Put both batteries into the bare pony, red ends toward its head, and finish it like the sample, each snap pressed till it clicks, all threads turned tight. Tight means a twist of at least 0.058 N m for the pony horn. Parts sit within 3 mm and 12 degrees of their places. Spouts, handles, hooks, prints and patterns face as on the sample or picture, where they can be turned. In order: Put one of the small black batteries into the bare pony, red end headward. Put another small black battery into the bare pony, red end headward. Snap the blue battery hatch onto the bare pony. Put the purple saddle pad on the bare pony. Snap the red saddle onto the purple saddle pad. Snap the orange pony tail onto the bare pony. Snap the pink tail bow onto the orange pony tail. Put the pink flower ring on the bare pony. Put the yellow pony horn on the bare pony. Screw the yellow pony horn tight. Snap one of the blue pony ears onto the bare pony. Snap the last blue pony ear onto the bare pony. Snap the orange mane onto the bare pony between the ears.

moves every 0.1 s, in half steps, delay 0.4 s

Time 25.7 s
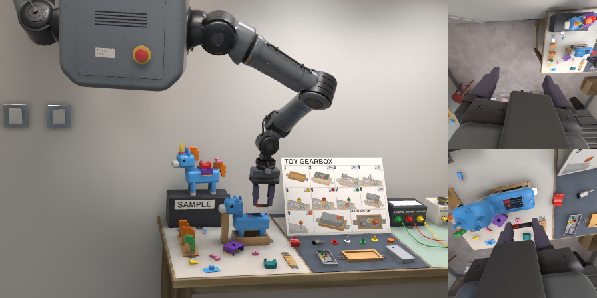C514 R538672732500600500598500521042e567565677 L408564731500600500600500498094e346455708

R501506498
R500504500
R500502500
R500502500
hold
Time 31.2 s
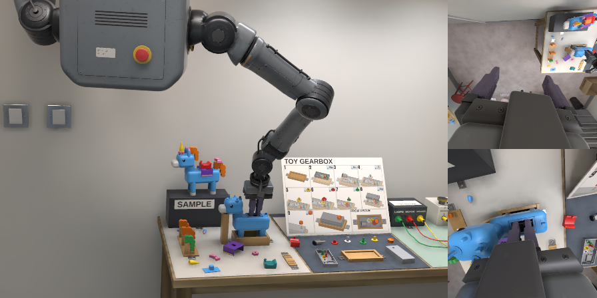C514 R535683736495596526598499521013e568566668 L409564731500600500600500498094e346456708

R495414490497498500500
R487394476493496499500
R477388459491496498500
R463408432491496498500
R448438406491496498500
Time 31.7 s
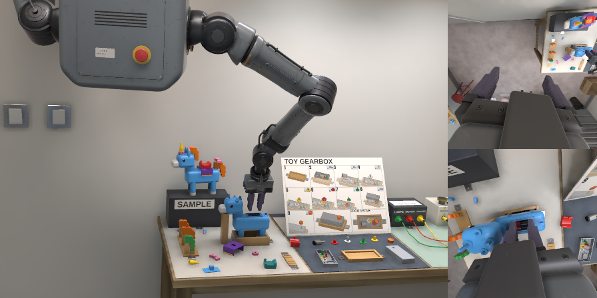C514 R534670736494596526598500522030e572557667 L408564731500600500600500498094e346456708

R438474390490496497500
R436506386490496497500
R436532386491496498500
R440550392491494498500
R443566400490494499500e480558480
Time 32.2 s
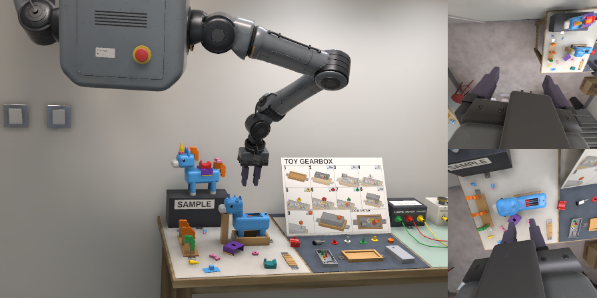C514 R525649719496598519597499525030e578541664 L408564731500600500600500498094e346456708

R447578408490496499500e474568478
R453592419491496498500e467576474
R461602428491496498500
R473602448491496498500
R482598466491496498500
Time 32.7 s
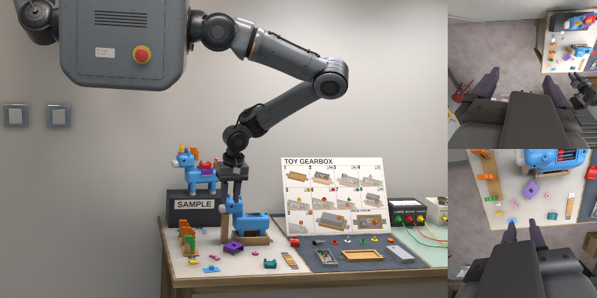C514 R508662690497599510596499530030e574554659 L408564731500600500600500498094e346455708

R490584484494496498500
R495566493496496499500
R500542500
R500522500
R500510500498500499500
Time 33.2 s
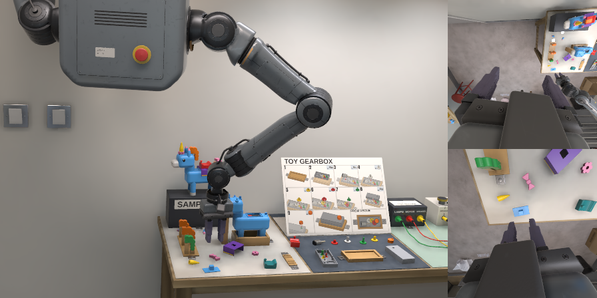C514 R500691675500600502594500534030e562574654 L408564731500600500600500498094e346455708

R500506500
hold
hold
hold
hold
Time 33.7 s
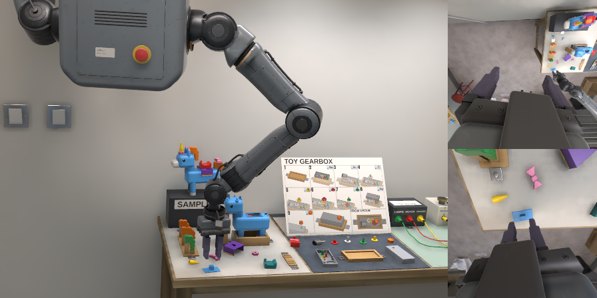C514 R500697675500600500594500535030e559578654 L408564731500600500600500498094e346455708

R500508500
R500518500
R500528500
R502536501
R500534503502502501500
R499526502
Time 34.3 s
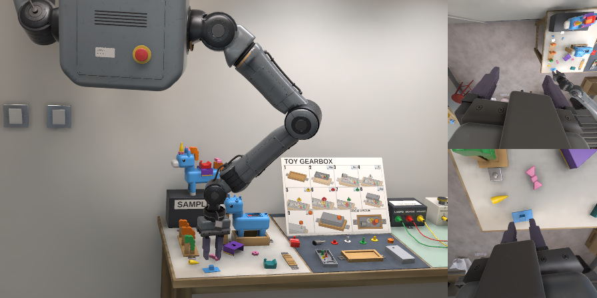C514 R500699675500600500594500535030e558579654 L408564731500600500600500498094e346455708

R500518500500500500500
R502510501
R502504501
R500502500
R498500499500500500470
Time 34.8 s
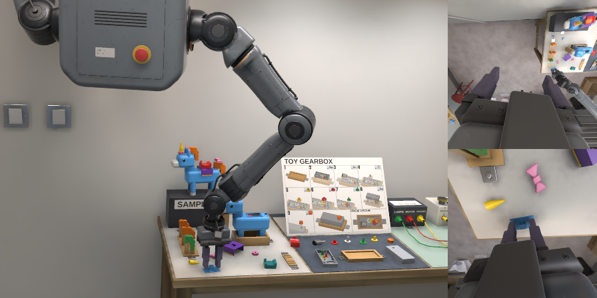C514 R500707675500600500594500534030e554583654 L408564731500600500600500498094e346455708

hold
hold
hold
hold
hold
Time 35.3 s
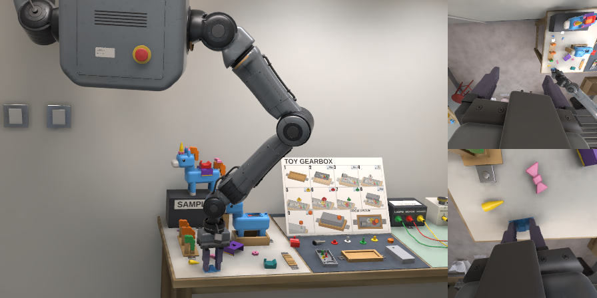C514 R500708675500600500594500534030e554583654 L408564731500600500600500498094e346455708

hold
hold
hold
hold
R500486500
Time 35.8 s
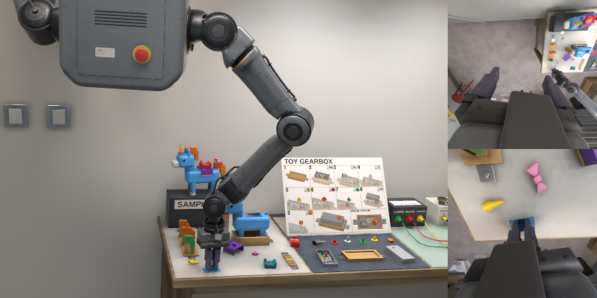C514 R500708675500600500594500534013e554583654 L408564731500600500600500498094e346455708

R502468501
R503438503e533466504
R502412504500502500500e545452506
R507388511500504500500
R511376517
R521374531498504499500
R527378546498504499500
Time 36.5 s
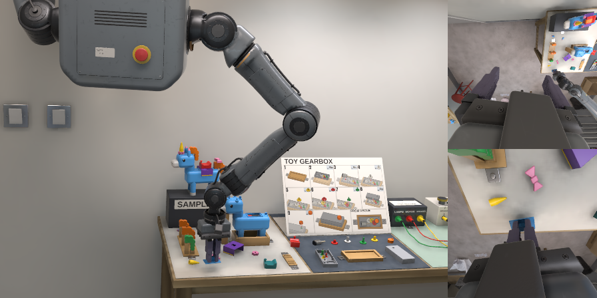C514 R500695676500600500594500533013e560576655 L408564731500600500600500498094e346455708

R538392566500504500500
R548410583500504500500
R558436599498506499500
R565462610
R568490615498504499500
